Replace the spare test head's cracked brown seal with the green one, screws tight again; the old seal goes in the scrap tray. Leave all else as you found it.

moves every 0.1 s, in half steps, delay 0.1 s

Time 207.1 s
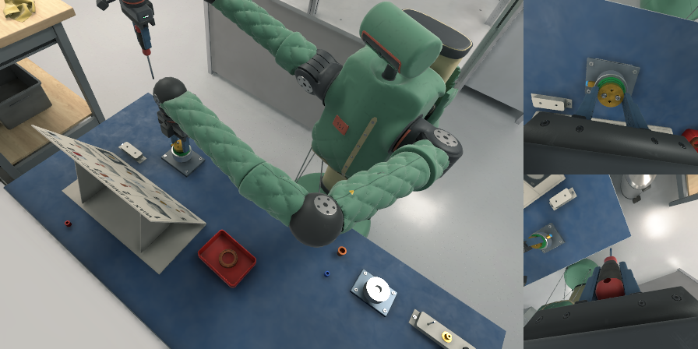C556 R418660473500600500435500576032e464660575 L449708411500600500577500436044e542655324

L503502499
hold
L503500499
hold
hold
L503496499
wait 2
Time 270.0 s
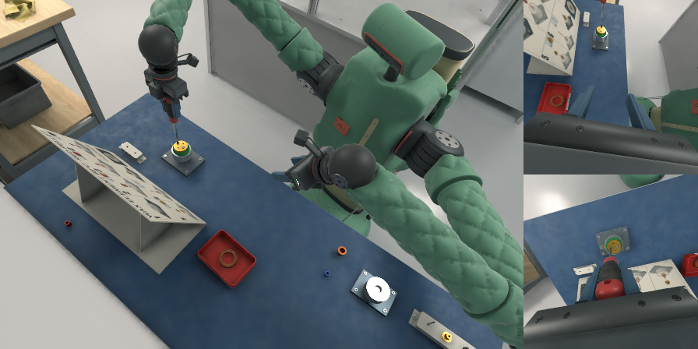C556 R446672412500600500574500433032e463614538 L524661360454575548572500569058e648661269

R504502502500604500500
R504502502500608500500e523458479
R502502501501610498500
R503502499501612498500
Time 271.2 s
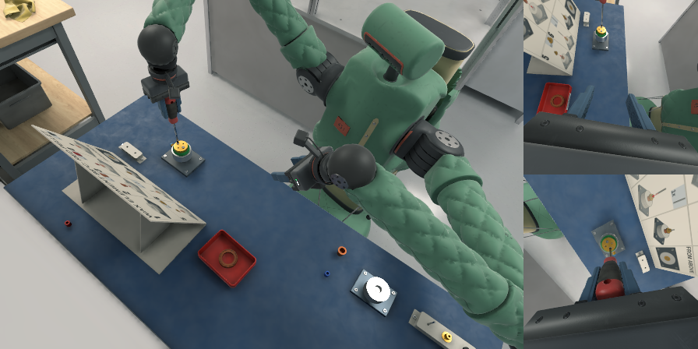C556 R446672412500600500424500435032e474599535 L524661360454575548572500569058e648661269

R503490499500492500500
R503488499502454501500
R503494499502414501500
R502498501501394498500
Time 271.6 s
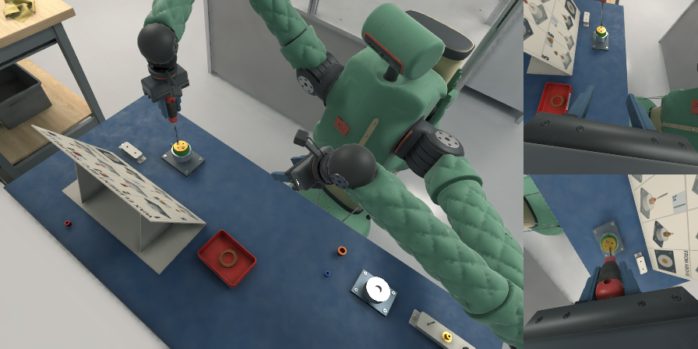C556 R446671412499600500433500426032e473600535 L524661360454575548572500569058e648660269

R504498502501390498500e455552498
R504496502500388500500
R504496500500392500500
R504496500500390500500e467540493
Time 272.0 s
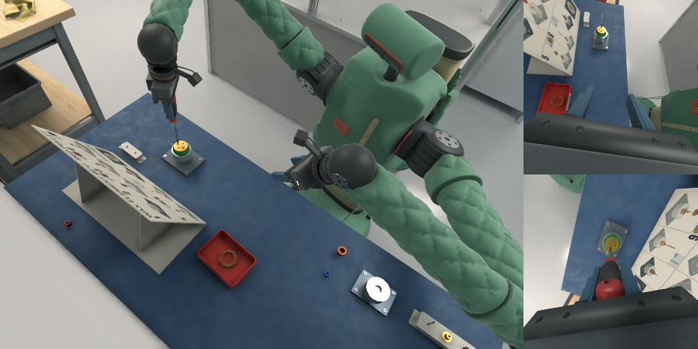C556 R446671412500600500507500400032e465610538 L524661360454575548572500569058e648661269

R506496501500388500500
R504498502500392500500
R504498502502392501500e473534487
R504496502502392501500
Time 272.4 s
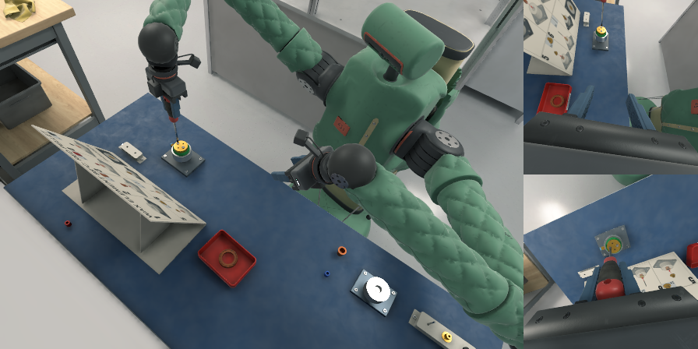C556 R447671412500600500578500437032e460619539 L524661360454575548572500569058e648660269

R502496501500392500500
R503496499500388500500e477530487
R504498502500388500500
R502498501502390501500
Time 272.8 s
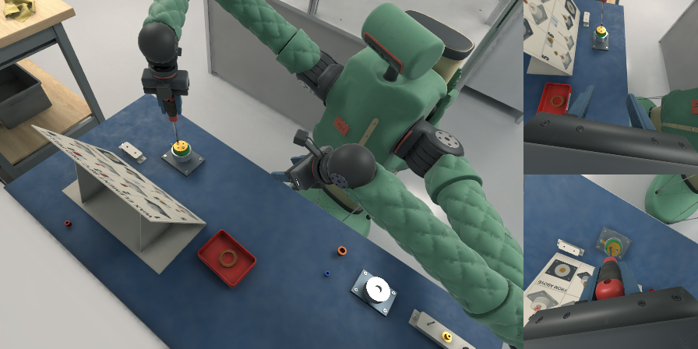C556 R447671412500600500599500513032e455626538 L524661361454575548572500569058e648660269

R502496501502392501500e481524485
R503496499500390500500
R502498501500390500500
R502496501500392500500e484522487
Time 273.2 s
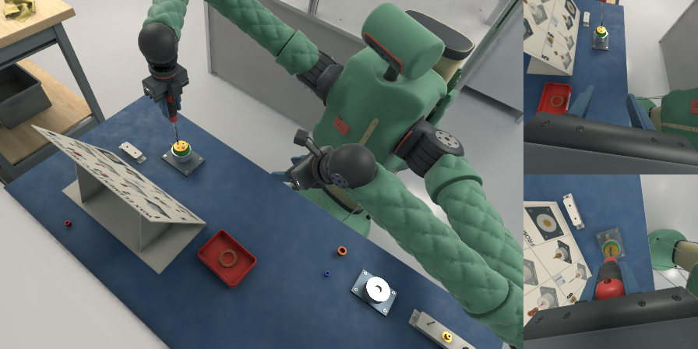C556 R446671413500600500557500582032e452631538 L524661360454575548572500569058e648660269

R502496501500392500500
R503496499500390500500e484522484
R503496499500388500500
R503498499500390500500e485520485
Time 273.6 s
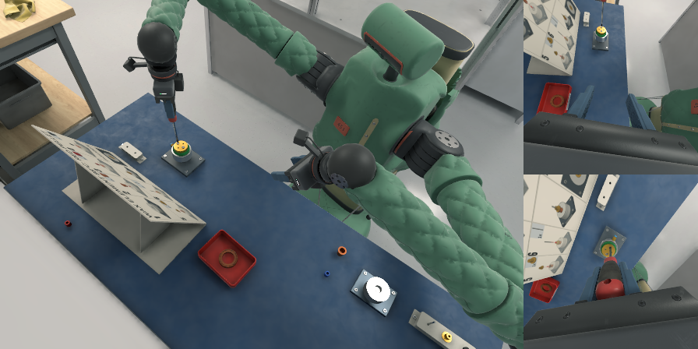C556 R446671413500600500480500598032e450636538 L524661361454575548572500569058e648660269

R503496499500398500500
R503496499500436500500
R503496499500476500500
hold
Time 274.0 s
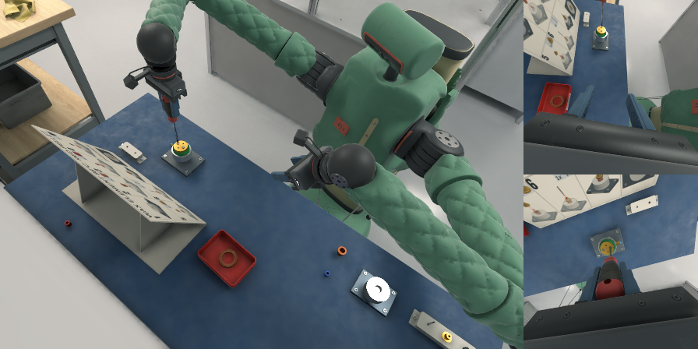C556 R446671412500600500423500563032e448639537 L524661361454575548572500569058e648660269

hold
R504500502
R504502502e499496493
R503504499e504486493
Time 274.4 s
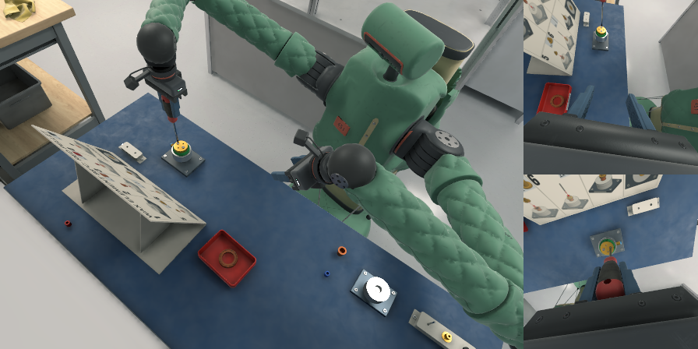C556 R446672413500600500421500562032e448639537 L524661361454575548572500569058e648660269

R503504499502506501500e505482491
R504502500502534501500
R504502502500564500500
R504502502500588500500
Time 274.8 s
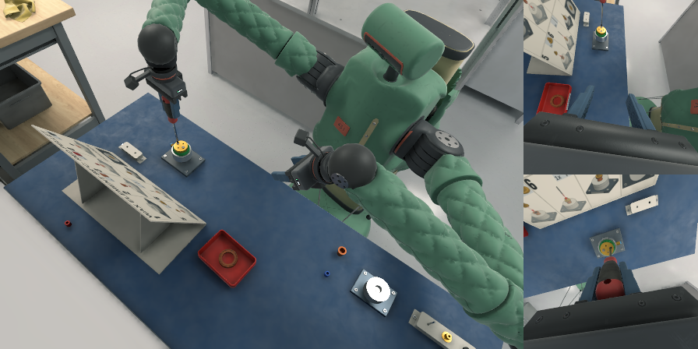C556 R446672412499600500428500570032e450636538 L524661361454575548572500569058e648661269

R504502502500604500500e505482491
R504502500502608501500
R503500499500608500500
R503502499500608500500e506478489
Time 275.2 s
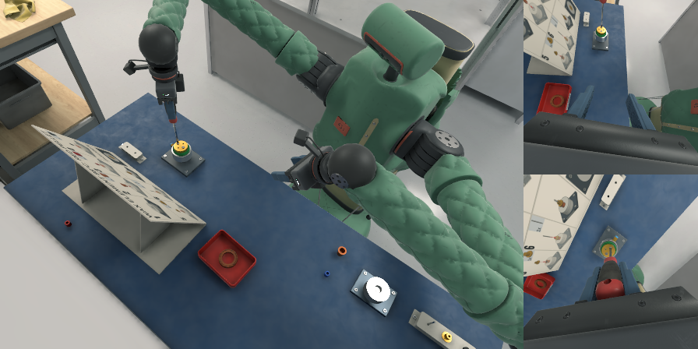C556 R446672413499600500491500600032e452632538 L524661361454575548572500569058e648661269

R503502499500608500500
R503502499500608500500
R503500499500610500500e510474490
R503502499500608500500
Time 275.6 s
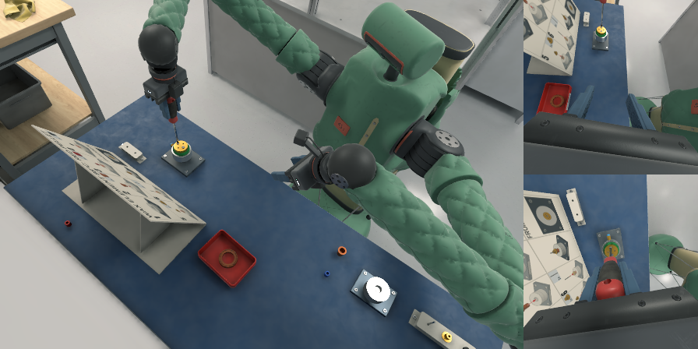C556 R446672412500600500566500575032e455626539 L524661361454575548573500569058e648660269

R503502499500610500500
R503502499500608500500e513472489
R502500501500608500500
R502500501500608500500
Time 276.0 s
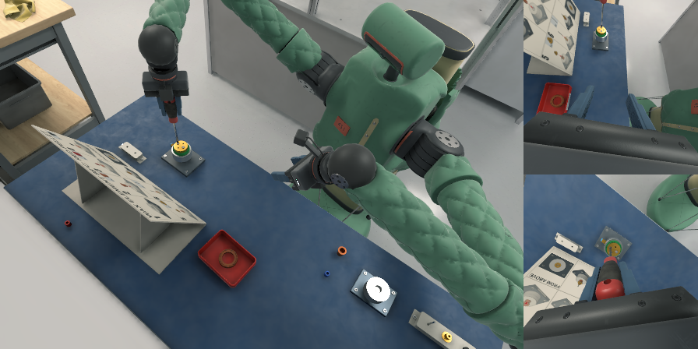C556 R447672412500600500600500505032e459620538 L524661360454575548573500569058e648661269

R504502502500608500500e517464486
R504500500499604502500e509476487
R502500501500600500500e506482485
R502500501501604498500
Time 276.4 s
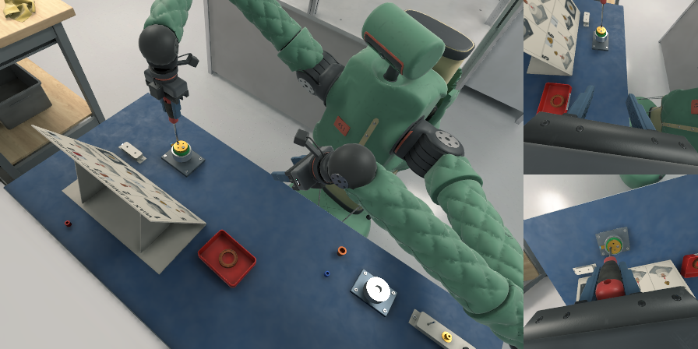C556 R447673412499600500575500433032e463614538 L524661360454575548573500569058e648660269

R502502501500608500500
R504500500502608501500e526456478
R504500502500606500500
R502500501500610500500
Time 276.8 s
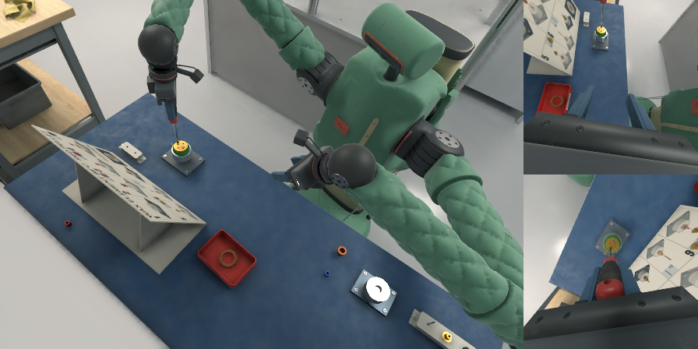C556 R446673412499600500507500400032e468607537 L524661361454575548573500569058e648661269

R502500501500606500500
R504500502502588501500e516468475
R504500502502566501500e495494484
R502500501501538498500
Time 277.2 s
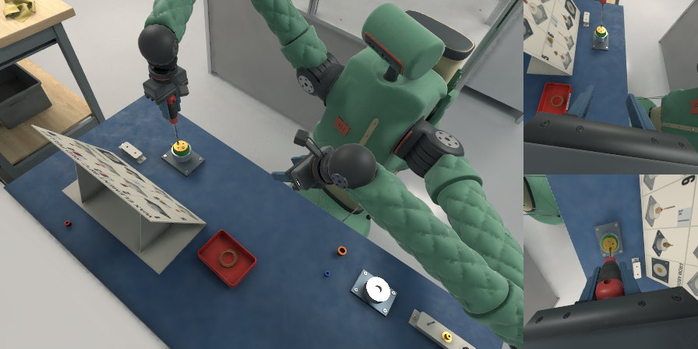C556 R447673412499600499436499423032e475598535 L524661360454575548572500569058e648661269

R501500503501514498500e490504485
R504500502
hold
hold
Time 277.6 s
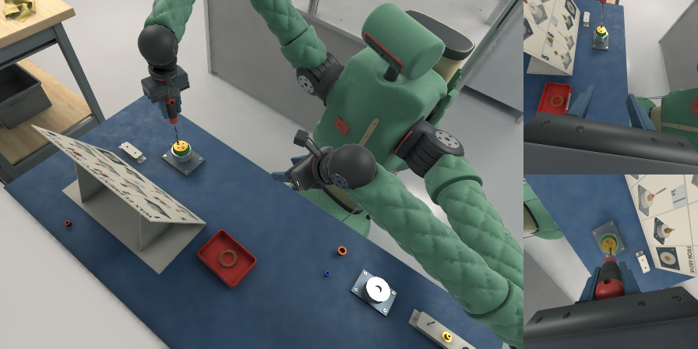C556 R446673412500600499424499436032e475598535 L524661360454575548572500569058e648661269

R502496501
R502490501501496498500
R503488499500462500500
R504490500502420501500
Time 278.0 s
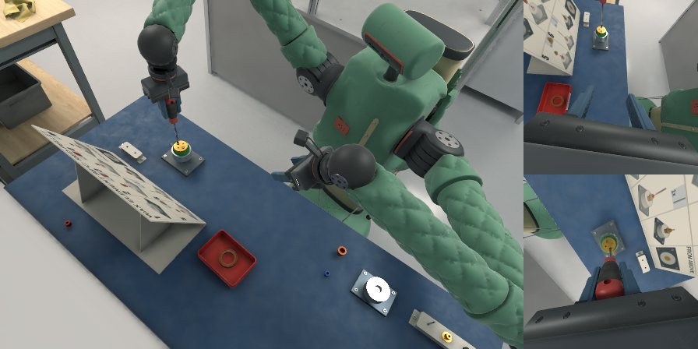C556 R446672412500600500424500435032e474598535 L524661360454575548572500569058e648661269

R504496502502396501500
R502498501500390500500e454552500
R504498502500390500500
R504496500500388500500
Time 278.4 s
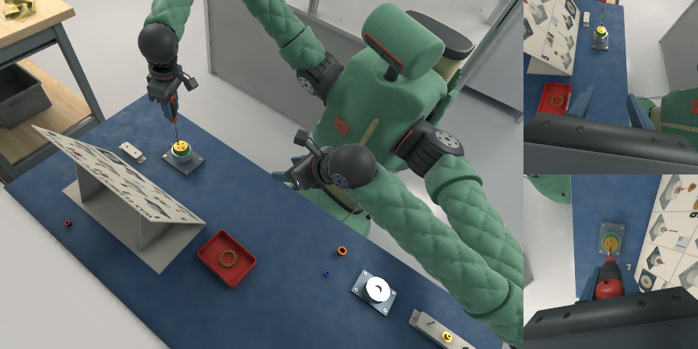C556 R446671412499600500482500402032e468607537 L524661360454575548572500569058e648660269

R504496500500390500500e465542492
R504496500501392498500
R504498502502390501500
R504496502502388501500e472536489
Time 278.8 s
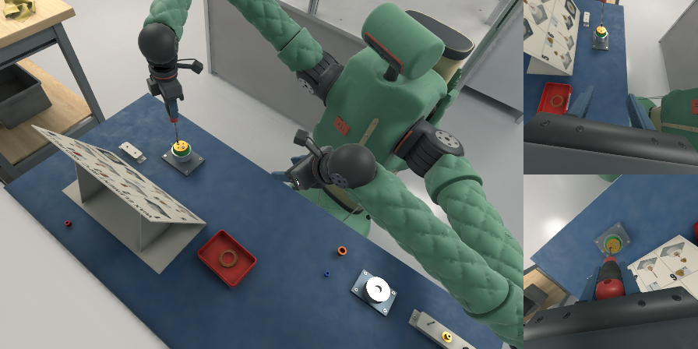C556 R447671412500600500560500420032e461616538 L524661361454575548572500569058e648660269

R504496502500392500500
R502498501500390500500
R502498501500390500500e477530487
R504496502502390501500
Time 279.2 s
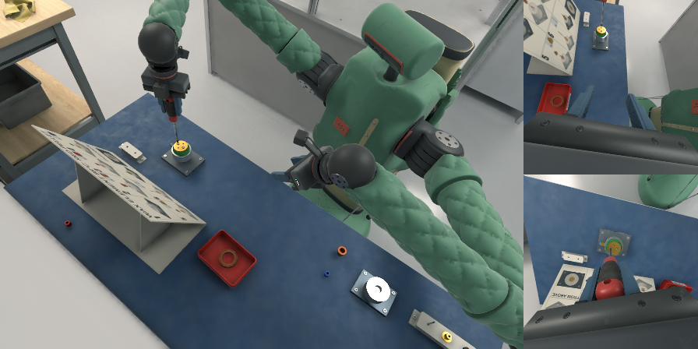C556 R447672412500600500599500489032e457623539 L524661361454575548572500569058e648660269

R502496501502390501500
R503496499500390500500e480526487
R503496499500390500500
R502498501500392500500e482526488
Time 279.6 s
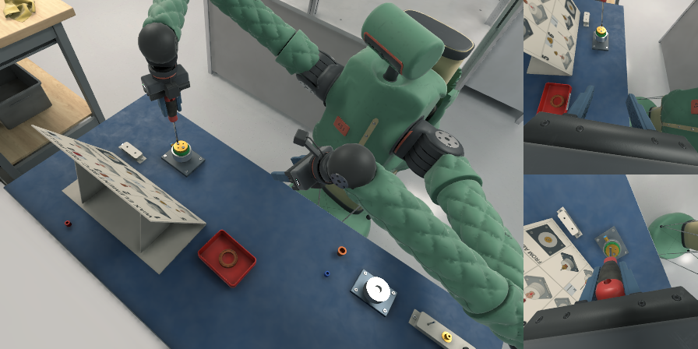C556 R447671413500600500575500566032e453629538 L524661360454575548572500569058e648660269

R502496501500390500500
R502496501500390500500e484522487
R503496499502390501500
R503498499502388501500e484522487
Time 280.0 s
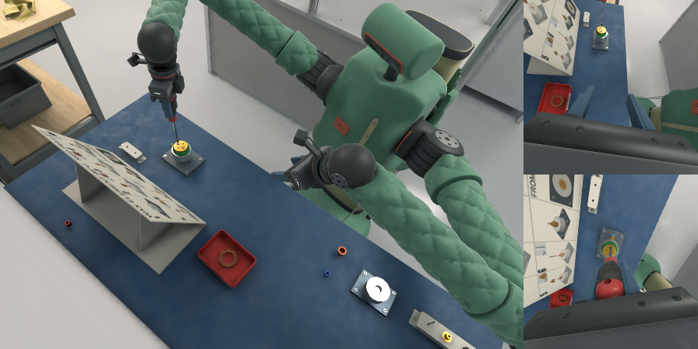C556 R446671413500600500505500600032e451634538 L524661361454575548572500569058e648660269

R503496499500390500500
R503496499500394500500
R503496499500428500500e489512487
R504496500500470500500
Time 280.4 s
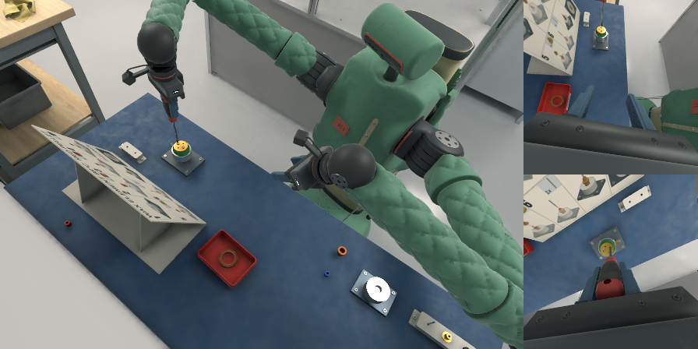C556 R446671412500600500431500572032e449638537 L524661360454575548572500569058e648660269

hold
hold
R503500499500500500500
R503504499e502490492
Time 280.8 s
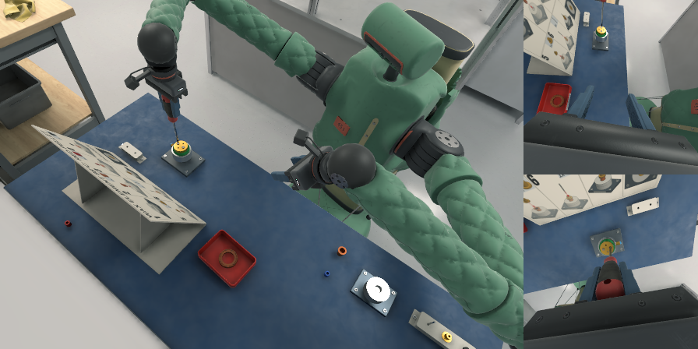C556 R446671413500600500422500562032e448639537 L524661361454575548572500569058e648660269

R503506499e506484494
R504502500500504500500e505482491
R504504500500532500500e502486492
R503504499500566500500
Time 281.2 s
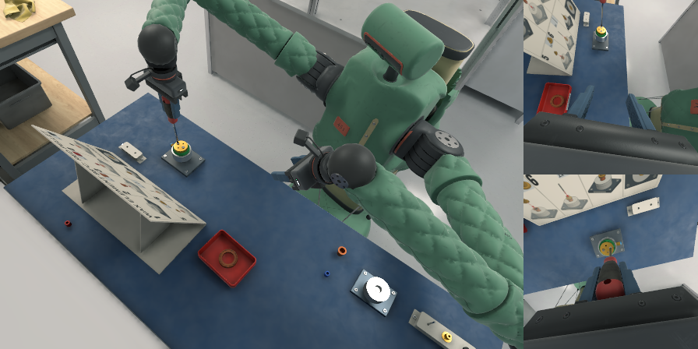C556 R446672412499600500422500563032e450636537 L524661361454575548572500569058e648661269

R502504501500590500500
R502502501500602500500e507482492
R504502500500606500500
R504502500500608500500e506480489
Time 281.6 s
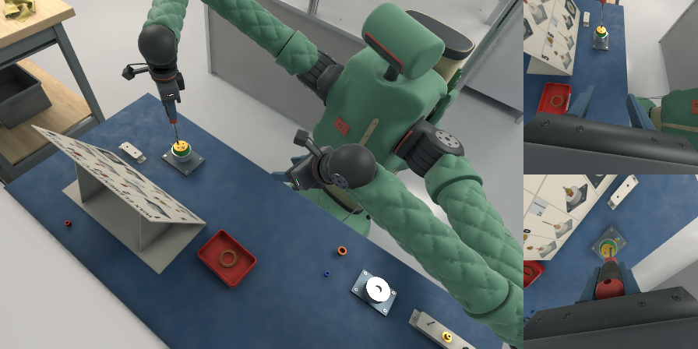C556 R446673412500600500471500596032e452633538 L524661360454575548572500569058e648661269

R504502500500610500500
R503502499500608500500
R503502499500610500500e509476489
R503502499500610500500
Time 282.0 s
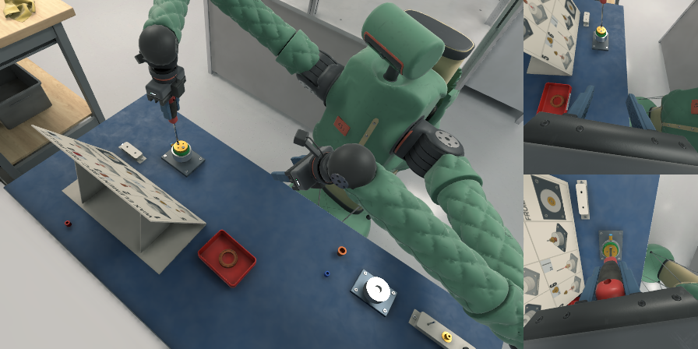C556 R446673412499600500549500587032e454627538 L524661361454575548573500569058e648661269

R503502499498610499500
R502502501498608499500e512472491
R502502501500606500500
R503502499500608500500e515468485
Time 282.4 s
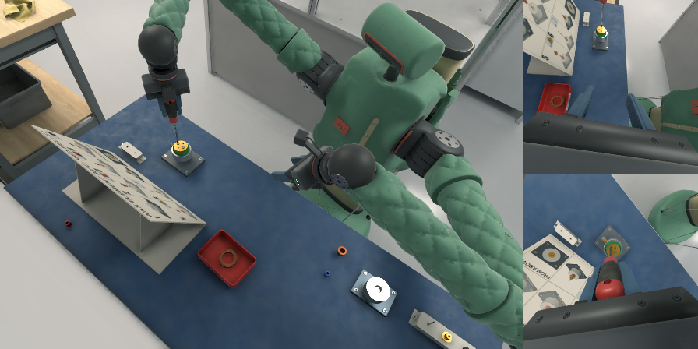C556 R446673412500600500597500525032e458622539 L524661360454575548573500569058e648661269

R503502499500608500500
R503502499500608500500e518466485
R502502501500604500500e508480486
R502502501500600500500
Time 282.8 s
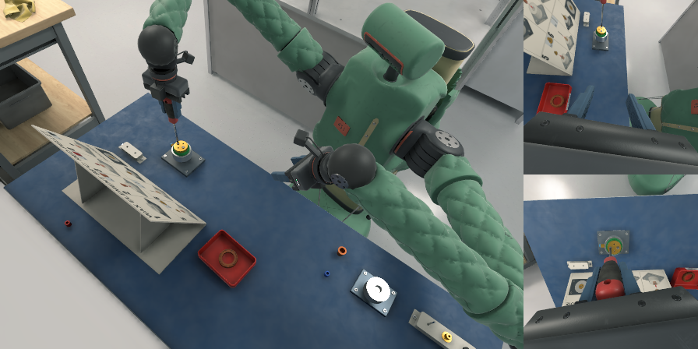C556 R446673412500600500585500448032e462614538 L524661360454575548572500569058e648661269

R502502501500604500500e513470484
R504502500500608500500
R504502502500606500500
R504502502500608500500
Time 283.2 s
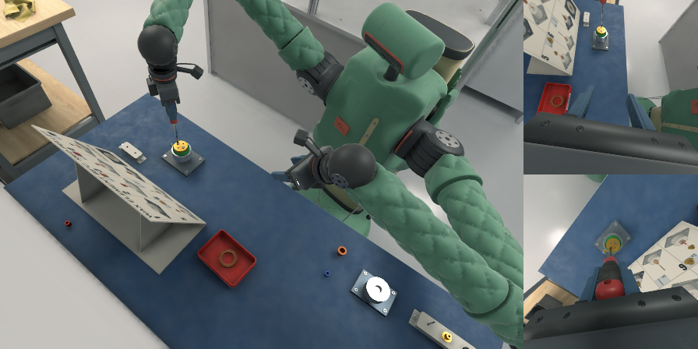C556 R446673412500600500525500403032e466608537 L524661361454575548573500569058e648660269

R504500500500608500500e532452472
R503500499501606498500
R502500501501592498500e513476477
R504500502500570500500e485510490
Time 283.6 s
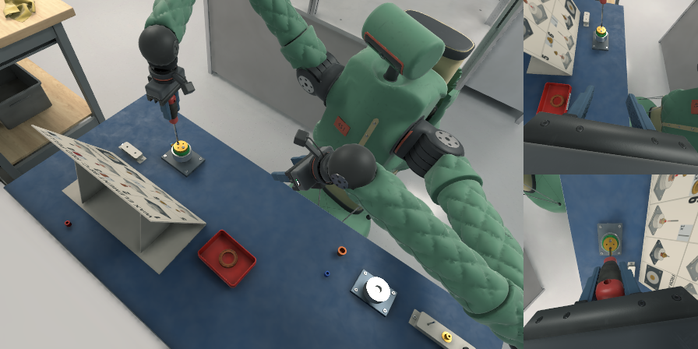C556 R446673412500600500449499414032e475598535 L524661360454575548572500569058e648661269

R504500502500538500500e477520492
R501500503500514500500
hold
R504500502
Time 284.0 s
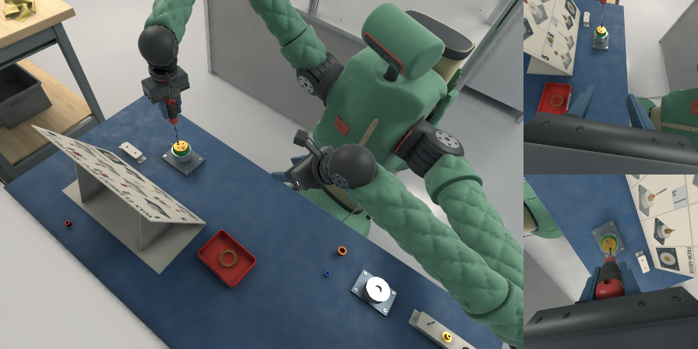C556 R446673412500600500424500435032e473600535 L524661360454575548572500569058e648661269

hold
R502496501
R500490500501496498500
R503488499501462498500
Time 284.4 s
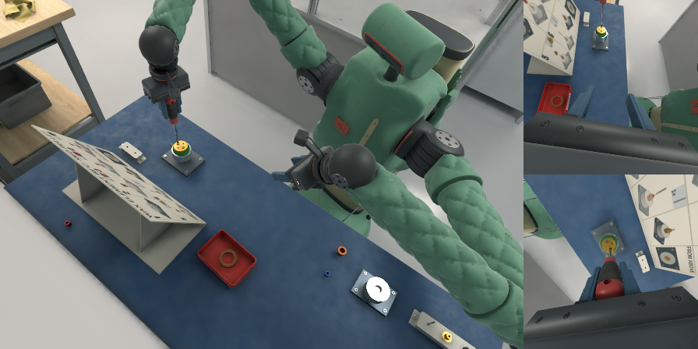C556 R446673412499600500424499435032e473599535 L524661360454575548572500569058e648661269

R504492500500420500500
R504496502500398500500
R502496501500392500500e456550496
R503496499500390500500
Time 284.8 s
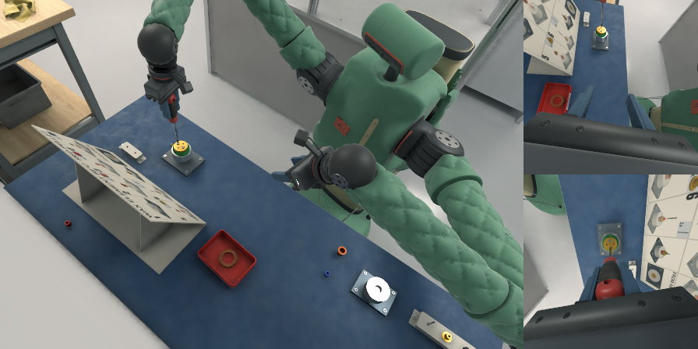C556 R446672412500600500463500407032e469606537 L524661360454575548572500569058e648660269

R504498500500390500500
R504498500500392500500e468540492
R506496501502390501500
R504496502502390501500
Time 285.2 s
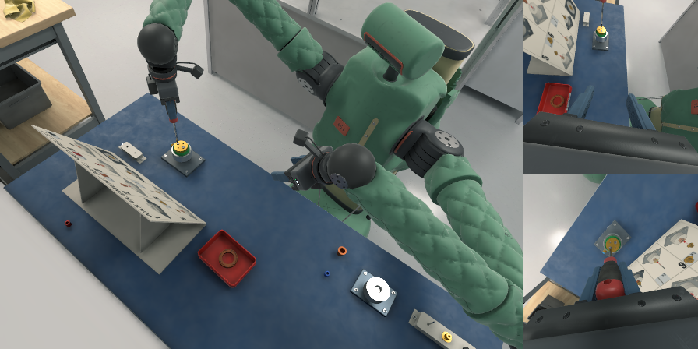C556 R447672412500600500543500409032e462615538 L524661360454575548572500569058e648660269

R504496502500390500500e474534490
R504498502500388500500
R502498501500390500500e475534488
R502496501500392500500
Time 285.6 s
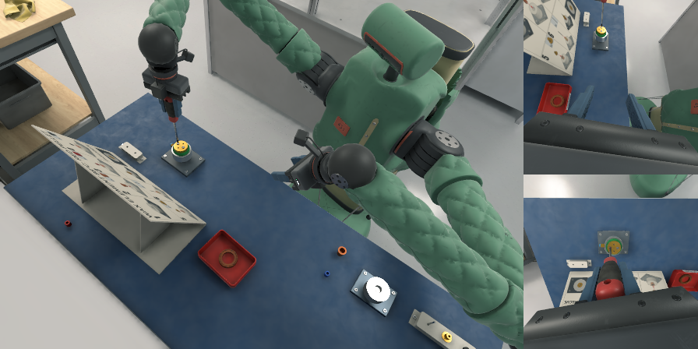C556 R447672412500600500595500470032e457623539 L524661360454575548572500569058e648660269

R502496501500390500500
R504496502500390500500e480526487
R504496500502388501500
R503498499502390501500e483524486
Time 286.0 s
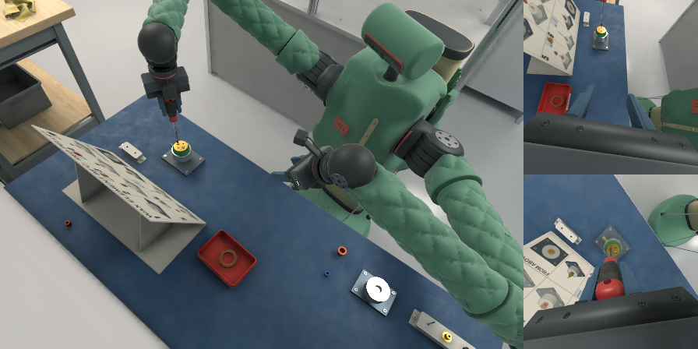C556 R447672413500600500587500549032e454629538 L524661361454575548572500569058e648660269

R502496501500390500500
R502498501500390500500
R502496501500388500500e483522489
R503496499500388500500
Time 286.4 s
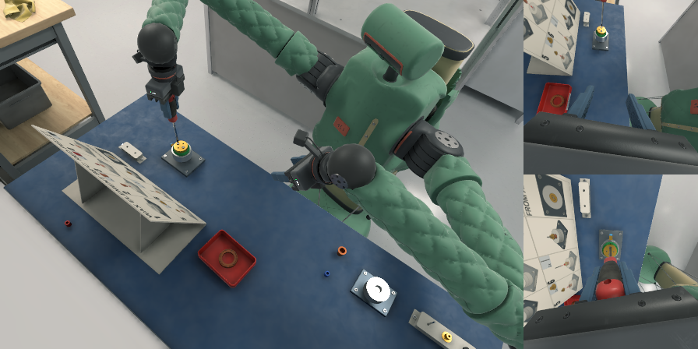C556 R446672413500600500525500597032e451633538 L524661360454575548572500569058e648661269

R503496499500390500500e484522487
R503496499500390500500
R503498499500392500500e485520485
R503496499500424500500
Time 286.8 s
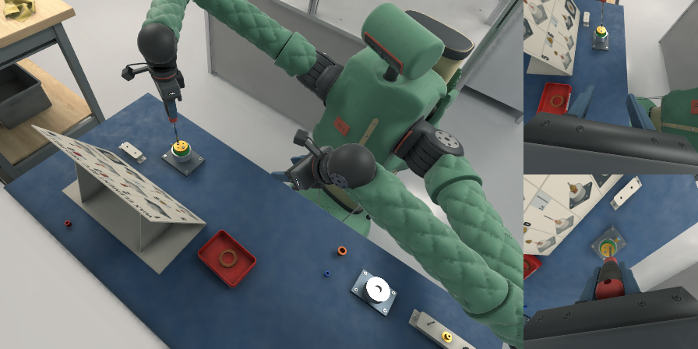C556 R446672413500600500447500585032e449638537 L524661361454575548572500569058e648661269

hold
R502496501500494500500
hold
hold
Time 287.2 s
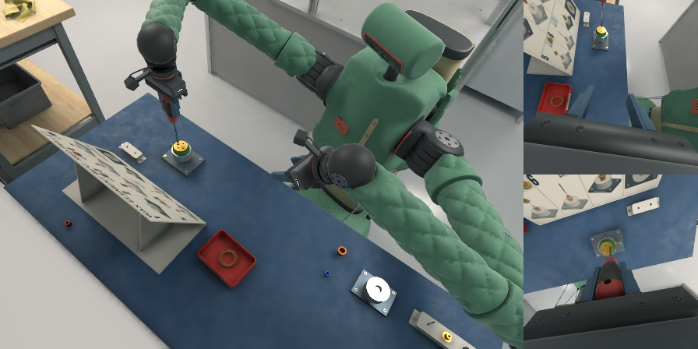C556 R446672412500600500421500562032e448640537 L524661361454575548572500569058e648660269

R505500498
R505504498e502490492
R503504499e506482494
R504502500500504500500e504484493
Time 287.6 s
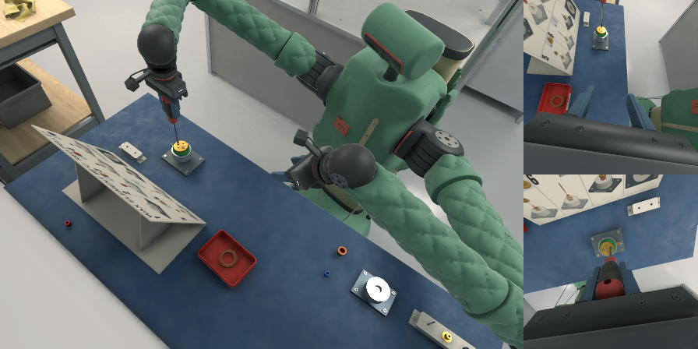C556 R446673412500600500421500562032e448639537 L524661361454575548572500569058e648661269

R504502500500532500500
R504502500500564500500
R503502499500582500500
R503502499500584500500e502488492
